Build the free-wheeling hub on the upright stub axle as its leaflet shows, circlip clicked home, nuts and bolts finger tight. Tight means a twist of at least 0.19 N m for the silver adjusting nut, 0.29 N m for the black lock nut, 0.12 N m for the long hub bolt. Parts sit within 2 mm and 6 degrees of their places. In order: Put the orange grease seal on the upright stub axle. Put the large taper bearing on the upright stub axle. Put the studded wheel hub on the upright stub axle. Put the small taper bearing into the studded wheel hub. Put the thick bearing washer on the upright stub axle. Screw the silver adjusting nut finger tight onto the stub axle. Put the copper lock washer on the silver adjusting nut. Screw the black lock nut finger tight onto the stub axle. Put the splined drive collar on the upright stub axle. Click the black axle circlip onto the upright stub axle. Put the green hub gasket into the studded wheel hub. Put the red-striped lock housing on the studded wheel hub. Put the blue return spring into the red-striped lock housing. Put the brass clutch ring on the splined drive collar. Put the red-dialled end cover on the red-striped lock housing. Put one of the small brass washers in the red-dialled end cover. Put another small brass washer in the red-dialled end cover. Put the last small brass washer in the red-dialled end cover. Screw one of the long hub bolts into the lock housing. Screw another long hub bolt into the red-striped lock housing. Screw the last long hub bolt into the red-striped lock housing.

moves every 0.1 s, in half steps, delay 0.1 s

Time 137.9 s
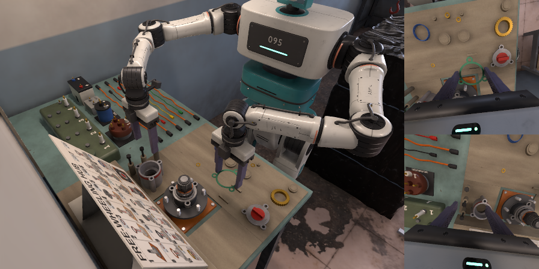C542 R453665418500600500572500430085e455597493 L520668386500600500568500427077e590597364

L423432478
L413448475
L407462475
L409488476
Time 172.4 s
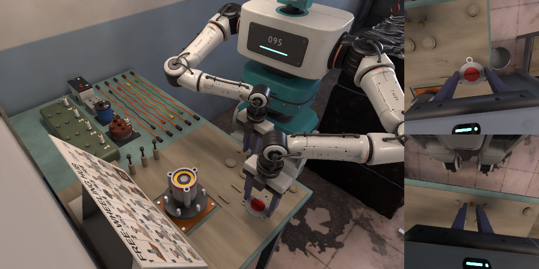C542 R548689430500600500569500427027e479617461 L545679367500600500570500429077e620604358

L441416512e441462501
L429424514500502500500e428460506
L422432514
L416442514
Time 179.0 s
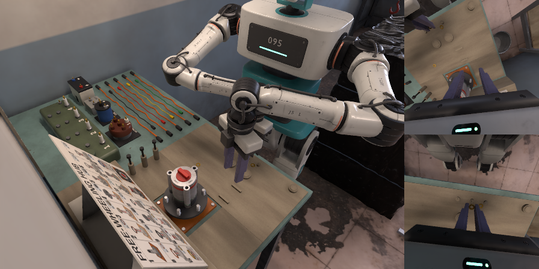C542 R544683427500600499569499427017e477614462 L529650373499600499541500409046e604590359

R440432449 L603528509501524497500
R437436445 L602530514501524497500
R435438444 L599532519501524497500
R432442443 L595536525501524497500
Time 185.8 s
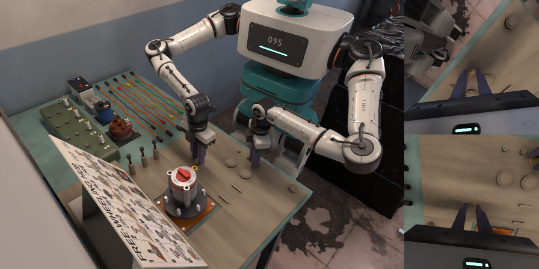C542 R498691422500600500569500427026e461613486 L551696422501600500506500400026e601621366

L500510500
hold
L499502498500500500486
hold
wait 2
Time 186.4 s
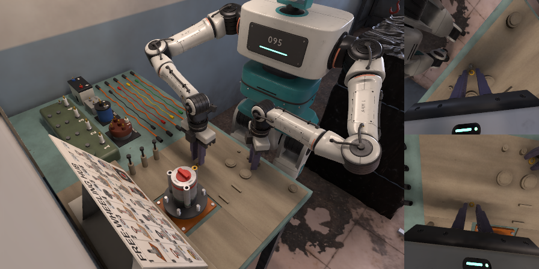C542 R498691422500600500569500427026e461613486 L551697422500600500506500400026e601621366

hold
hold
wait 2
R492476507 L502492499
R484452516 L500478500500498500500
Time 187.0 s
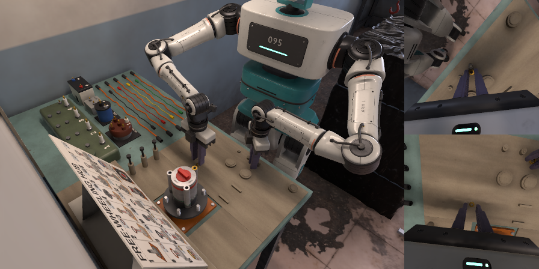C542 R498691422500600500569500427026e460612487 L551697421500600500506500400016e602621366

R477440525 L494456496500490500500
R474442530 L488440489500476500500
R477458527 L467430471500458500500e490466491
R485478518 L449426456500442500500e484460491
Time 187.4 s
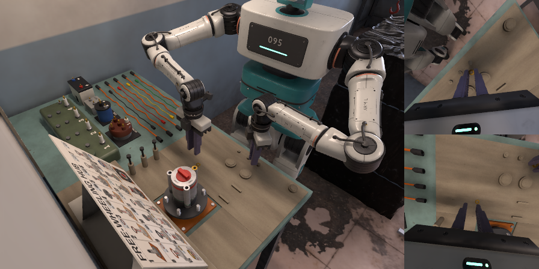C542 R493678427500600499569499427026e456606494 L549686420500600500519500402016e601616364

R491492510 L439428445500436500500
L434434442500436500500
L431438439500434500500
L430442437498434501500
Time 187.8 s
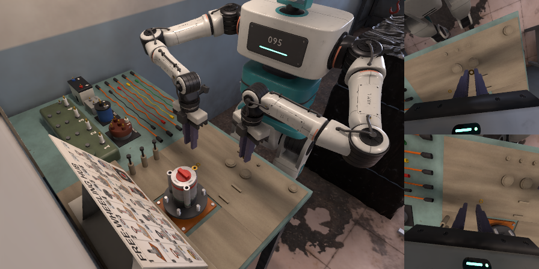C542 R491677429500600500569500427026e456606496 L536671407500600501563500422016e596609364

L430444437498436501500
L429446435498436501500
L427448434498434501500
L424452433498434501500
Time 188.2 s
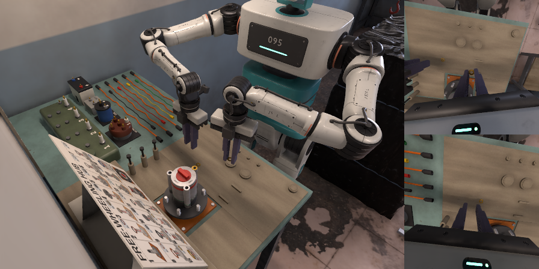C542 R491677429500600500569500427026e456606496 L520659393501600500592500462016e587602366

L424456433499436503500e452462521
L424460431499438503500
L421468430496446501500
L422478432496458501500
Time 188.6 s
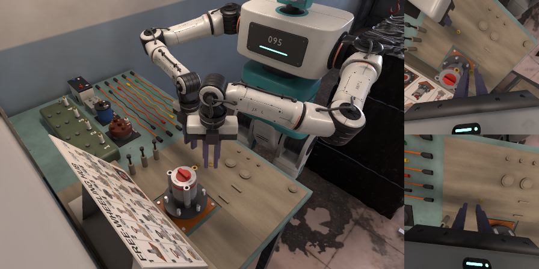C542 R491677429500600500569500427026e456605496 L504649379501600501600499509016e575595372

L433496440497478503500
L448512452497494503500
L468522469
L486524484
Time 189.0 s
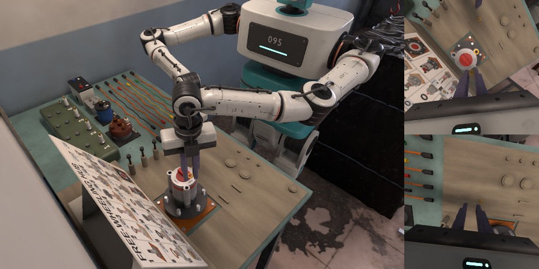C542 R491677429500600500569500427026e456605496 L491649367501600501597499524016e563591383

L496516493
hold
hold
hold
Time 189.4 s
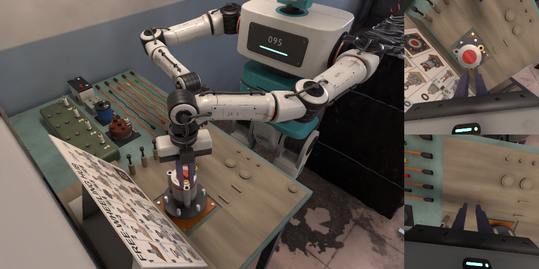C542 R491677429500600500569500427026e456605496 L490651366500600500597500523016e563592383

hold
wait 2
L500514500
L502528499
L502528499
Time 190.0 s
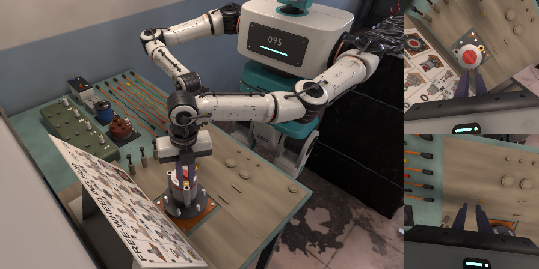C542 R491677429500600500569500427026e456605496 L490654366500600500597500523016e563594383

L500520500
L500510500
hold
hold
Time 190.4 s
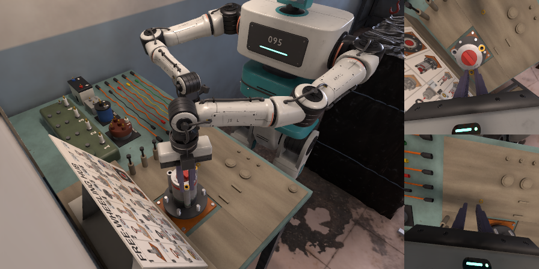C542 R491677429500600500569500427026e456605496 L490657366500600500597500523016e564595382

R513518487 L500502500500500500514
R524536473 L500502500500500500507
R528550469e517520458
R524556473
R518548479
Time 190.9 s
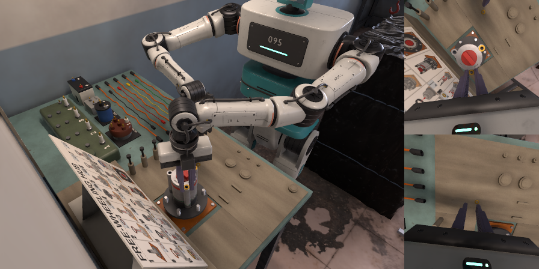C542 R496685424500600500569500427026e459610488 L490657366500600500597500523021e564595382

R511534488 L500498500
R504516494 L504482499500494500500
R502506499 L512462498500486500500
L543454496500466500500e546484455
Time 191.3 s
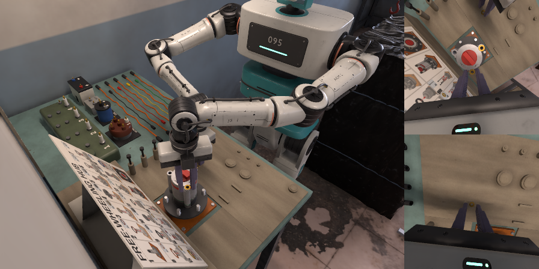C542 R498691422500600500569500427026e461613486 L491654366500600500596500526023e565594381

L574456494500446500540
L595466489502436499540
L600474489502434499540
L601482491502434499540e593508449
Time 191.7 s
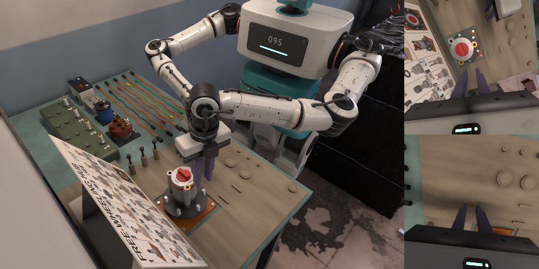C542 R498691422500600500569500427026e461613486 L507645364499600499579501562046e584594367

L602488491502434499540e597492456
L602498491501436497536e596494465
L597504492503440497500e591504475
L580516494503460497500
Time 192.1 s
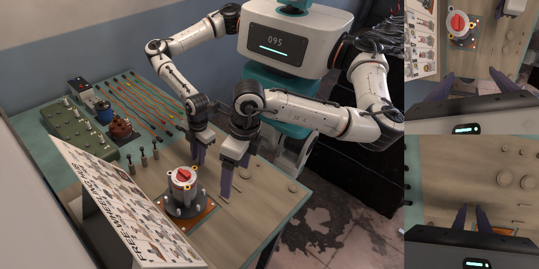C542 R498691422500600500569500427026e461613486 L529644362499600499541501591112e605594359

L561524494501482497500
L537528498
L516522499
L506514500
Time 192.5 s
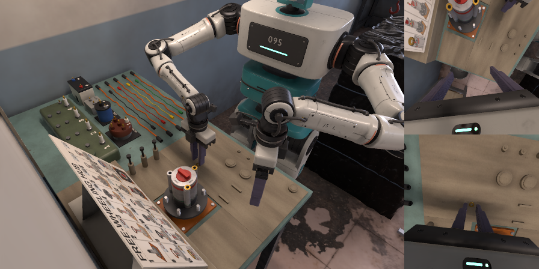C542 R498691422500600500569500427026e461613486 L540648361500600500529500596112e614597358

hold
L500500500
hold
hold
hold
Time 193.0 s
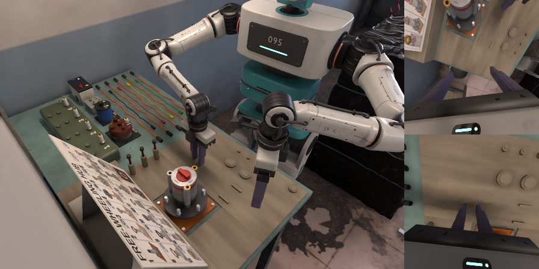C542 R498691422500600500569500427026e461613486 L540649361500600500529500596112e614597358

R500514500
R501528502
R501530502
R500520500
R500510500
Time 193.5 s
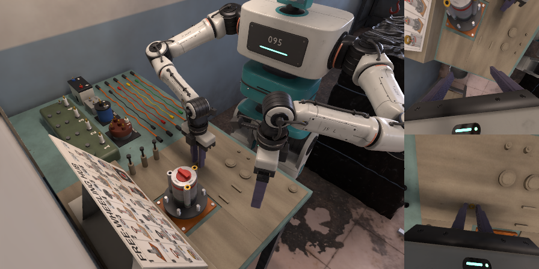C542 R498696422500600500569500427026e461615486 L540649361500600500529500596112e614597358

hold
R500502500500500500486
hold
hold
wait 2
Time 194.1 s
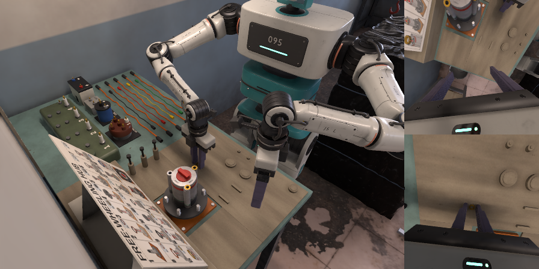C542 R498697422500600500569500427021e461615486 L540649361500600500529500596112e614597358

hold
hold
hold
R500490500
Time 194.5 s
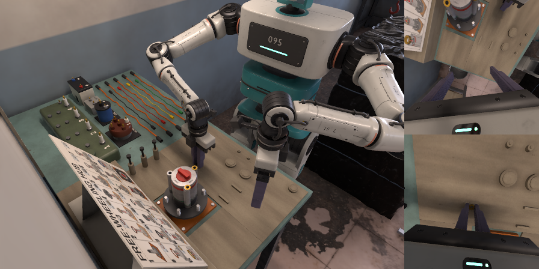C542 R498697422500600500569500427016e461615486 L540649361500600500529500596112e614597358

R500478500500502500500
R499460496500512500500
R497444492500524500500
R490426482502536499500
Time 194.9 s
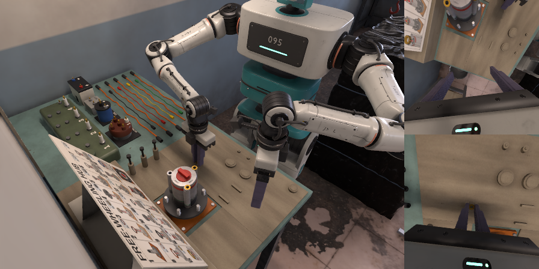C542 R498691422500600500564500423016e461612486 L540649361500600500529500596112e614597358

R483414470502546499500e499462477
R479412456500550500500e502456470
R474414448500550500500
R469420441500550500500
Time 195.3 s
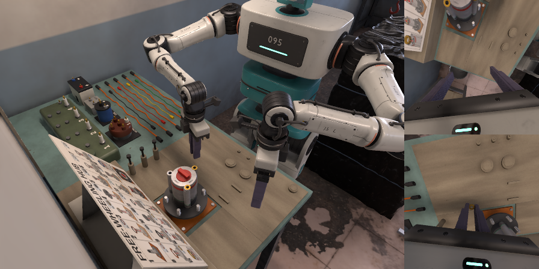C542 R494672414500600500534500406016e461604480 L540649361500600500529500596112e614597358

R467428433500550500500
R465434429500550500500
R462438426501550502500
R461448422499548503500
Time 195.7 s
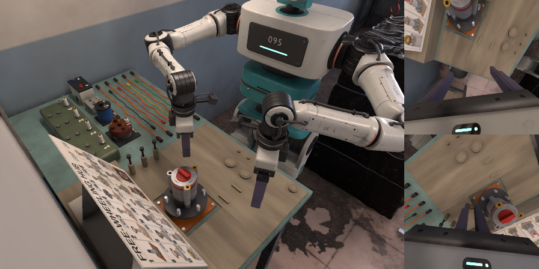C542 R487657399501600501496501400016e467596469 L540649361500600500529500596112e614597358

R460458421499542503500
R463476428499524503500
R469492441497508503500
R479508463
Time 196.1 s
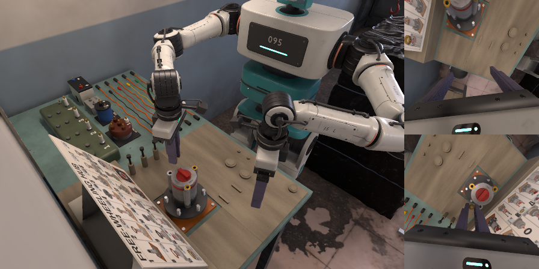C542 R479649384501600502471502404016e478591456 L540649361500600500529500596112e614597358

R488518483
R494516494
hold
hold
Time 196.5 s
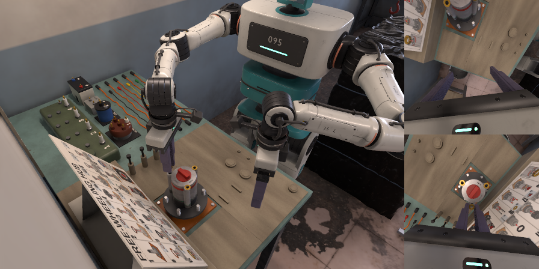C542 R477651380500600500471500404016e480592454 L540649361500600500529500596112e614597358

hold
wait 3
R500510500
R501518502
R499522503
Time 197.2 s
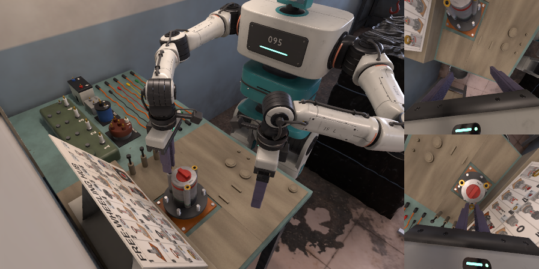C542 R477653380500600500471500404016e480593455 L540649361500600500529500596112e614597358

R498520501e497502503
R499516498
R499510498
R502506499
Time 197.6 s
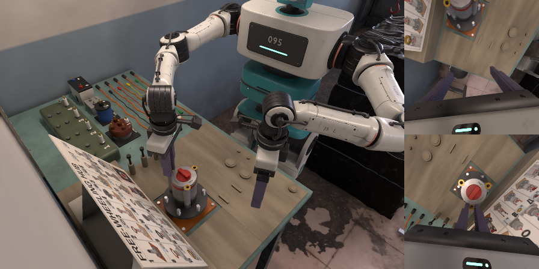C542 R477657380500600500471500404016e479594455 L540649361500600500529500596112e614597358

hold
hold
hold
R498500501500500500514
R498500501500500500507
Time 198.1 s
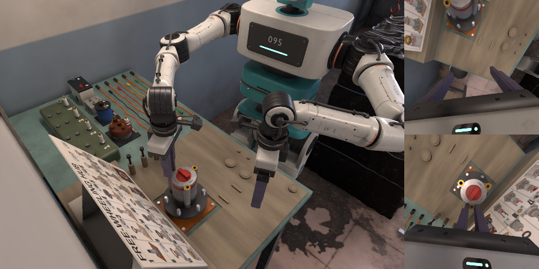C542 R477657380500600500471500404016e479594455 L540649361500600500529500596112e614597358

hold
hold
hold
hold
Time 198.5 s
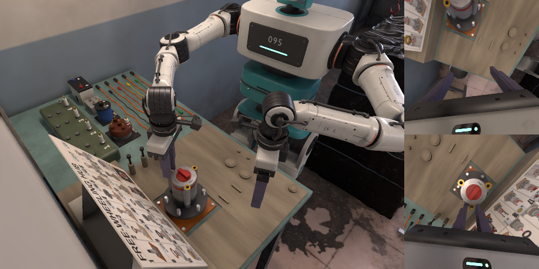C542 R477657380500600500471500404023e479594455 L540649361500600500529500596112e614597358

R501490502500498500500
R501472504500494500500
R498460518500486500500
R494462538500474500500
R491470554499464498500
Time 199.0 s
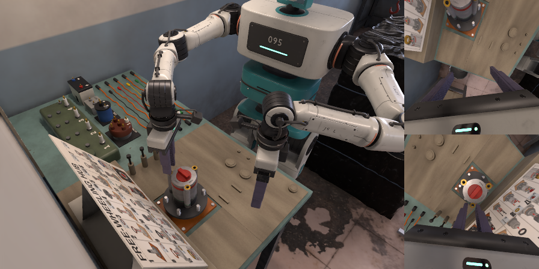C542 R476651383499600500479500402023e475591459 L540649361500600500529500596112e614597358

R492478562501462497500
R492482564502464499500
R492486564502464499500
R491488566502462499500
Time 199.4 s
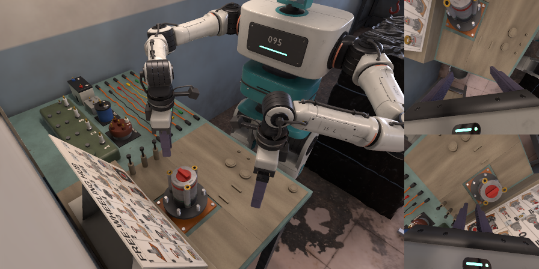C542 R474646396499600499507499400023e465591471 L540649361500600500529500596112e614597358

R491490566502462499500
R490492565502464499500e471494558
R490492565502464499500
R491494566502462499500
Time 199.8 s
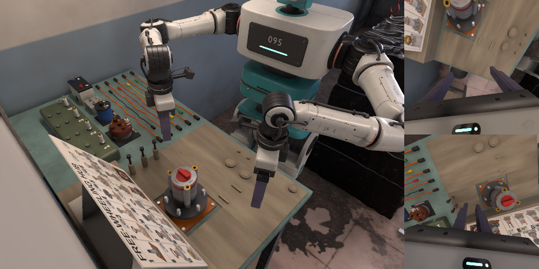C542 R472644410499600499535500406023e458591485 L540649361500600500529500596112e614597358

R491498566502462499500
R491502566502464499500
R491504566502464499500
R491510566502470499500
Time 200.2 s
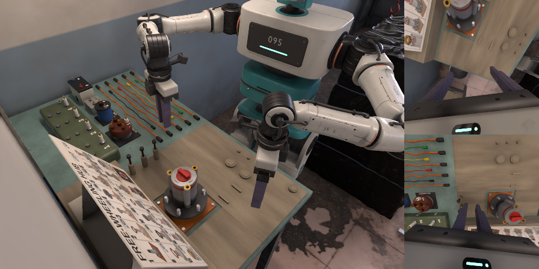C542 R470644425499600499560500420023e453592498 L540649361500600500529500596112e614597358

R492518564502484499500
R494524551502494499500
R495524529
R498520511
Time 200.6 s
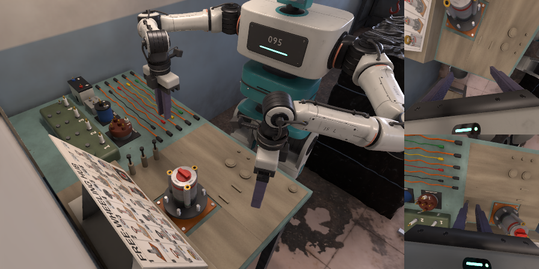C542 R468647437499600500569500427023e452594509 L540649361500600500529500596112e614597358

hold
hold
hold
B500500505
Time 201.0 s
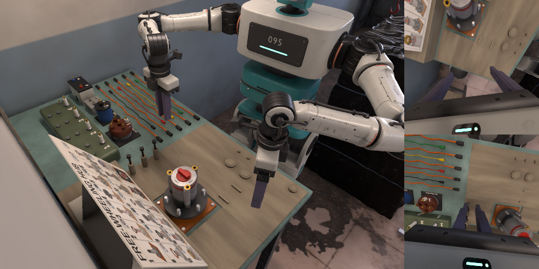C542 R468649438500600500569500427023e452595510 L540649361500600500529500596112e614597358

B500500519
R501494497 L502496499 B500500537
B500500548
R501498497500498500500 L504498499 B500500547
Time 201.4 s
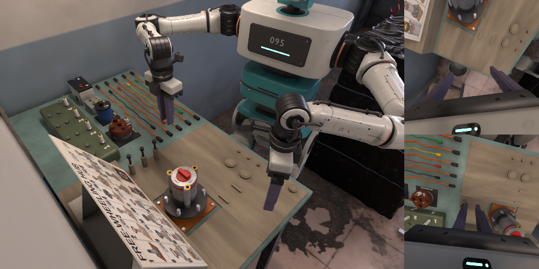C542 R473649427500600500575500434023e450595497 L552649358500600500519500598112e626597361

R500500500 B500500534
L498500501 B500500515
R499506503 L494504502500500500500
L496504501
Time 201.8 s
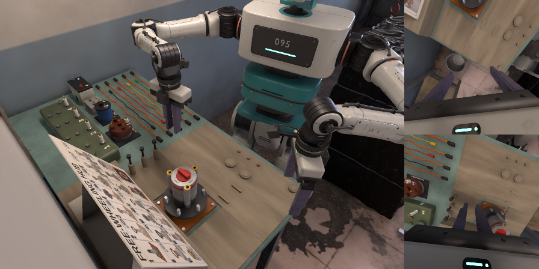C542 R477649420500600500580500440023e450595488 L560649356500600500513500599112e634597364

R498502501500502500500
hold
hold
hold
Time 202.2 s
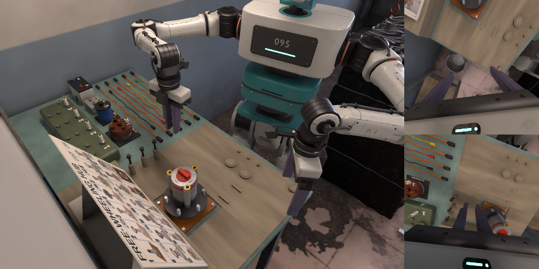C542 R477649420500600500579500439023e450595489 L560649356500600500513500599112e633597364

R487498506500464500500 L479504505502502512500
R473500513500428500500 L451514512505504528500
R465510516500414500500 L423528522507506544500
R467518515500410500500 L402538529509508556500
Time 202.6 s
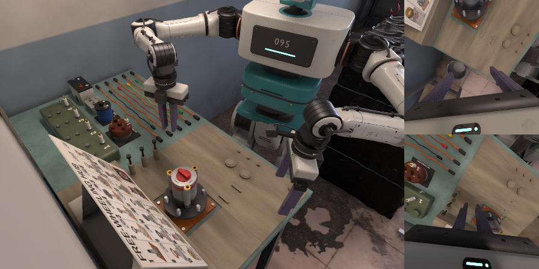C542 R472650422500600500597500477023e449595493 L550653359481598503516500599112e636602365

R468522517500408500500 L394540530513508563500
R467522515500406500500 L390536531514508565500
R469524515500406500500e498498526 L391532533514508567500e520572527
R469524515500408500500 L393532532514508565500
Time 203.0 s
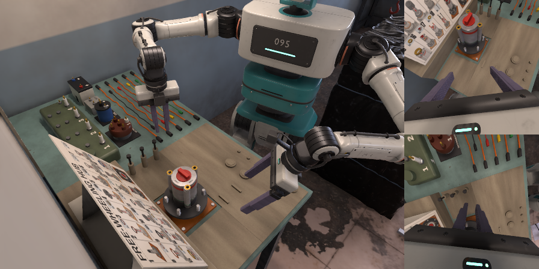C542 R465655426500600500589500545023e448596499 L527661366440578515523499597112e641617370

R471526514500408500500 L402530527514508559500
R471530514500410500500 L410528526512506549500
R473532513498422501500 L427526521508502531500
R477534512499438503500 L444524517503500516500
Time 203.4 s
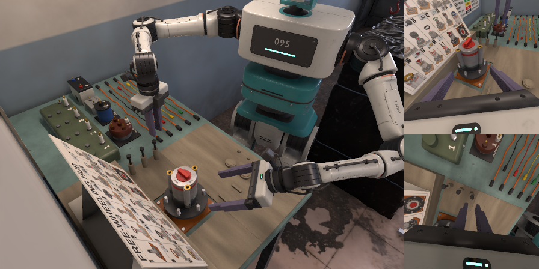C542 R459661429501600500543500590023e448598503 L508667371418552524527500596112e635632377

R484530508501464502500 L464516512
R491524505 L481510506
R496512501 L492504503
hold
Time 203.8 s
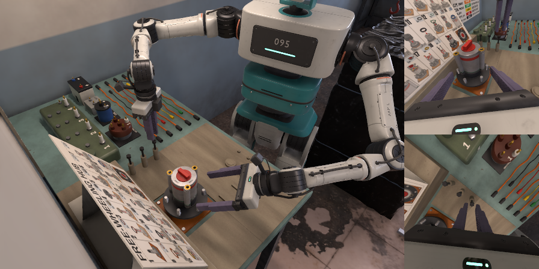C542 R456666430500600500528500596023e448599504 L502669373417550524527500596112e631635378

hold
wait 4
R502512499 L490510501
R503524501497502499500 L479520505
R503530501 L468524511
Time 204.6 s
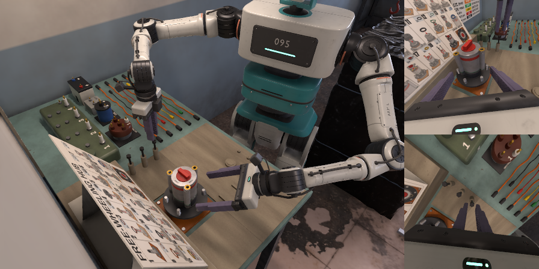C542 R457668430500600500529500596023e448600505 L501671373417550524527500596112e629636379

R500528500500500500500 L463524510499500498494
R500522500 L467522509
R500514500500500500483 L471518508500500500500
R500506500 L477514508
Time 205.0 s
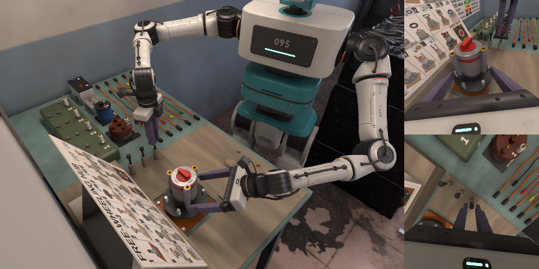C542 R457673430500600500529500596023e449602505 L494676375417551524528500596105e621638380

L483510506
hold
hold
L500500500
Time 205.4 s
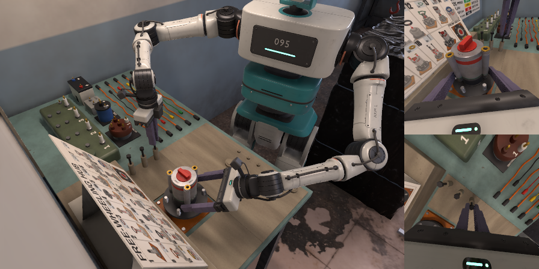C542 R457674430500600500530500596014e449602505 L491677376417550524528500596106e619638381

L500500500500500500480
hold
hold
hold
hold
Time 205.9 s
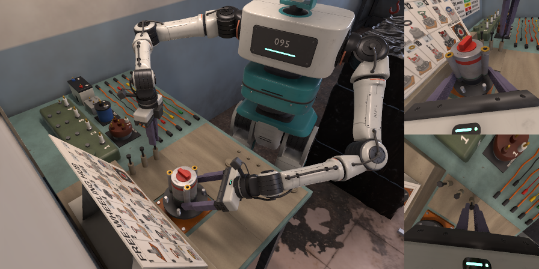C542 R457674430500600500529500596014e449602505 L491677376417550524528500596095e619638381

hold
R500490500
R500476500
R500458500e498480501
R500442500
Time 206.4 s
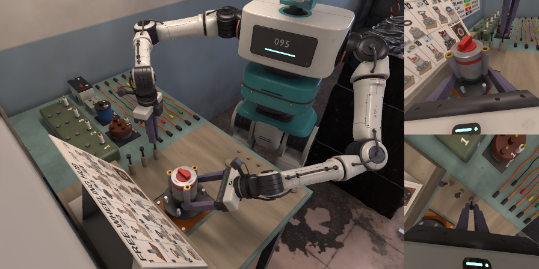C542 R457669430500600500529500596014e448600505 L491677376417550524528500596095e619638381

R500430500500498500500
R501426496500490500500
R509424476502462499500
R519424456502432499500
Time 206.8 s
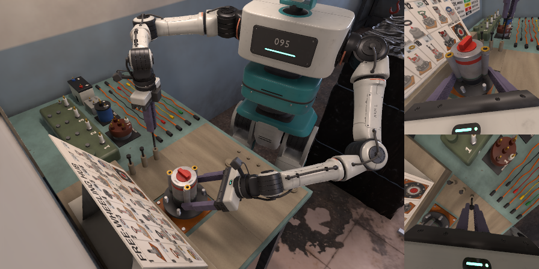C542 R458653428500600500517500599014e448595502 L491677376417550524528500596095e619638381

R525428437500418500500
R528436427498416501500e510470418
R531442422498416501500
R533446417498414501500
